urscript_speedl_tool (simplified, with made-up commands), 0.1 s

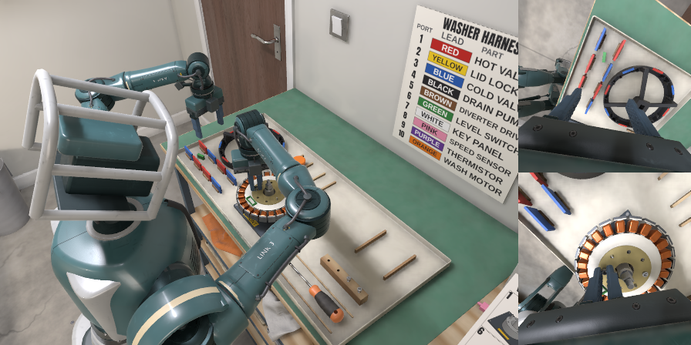R -66 773 800, -1 100 0, 99 1 14, 10. L -208 724 1022, 0 100 -1, 68 1 74, 80. Base. Camera 878, -5 67 74, 100 7 0

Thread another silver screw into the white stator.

right: speedl(in_tool([0.000, 0.000, 0.010, 0.00, 0.00, 0.00]), a=5)
right: rq_move(255)
left: speedl(in_tool([0.000, 0.000, 0.000, 0.00, 0.00, 0.00]), a=5)
left: rq_move(69)
set_base([0.000, 0.000, 0.00])
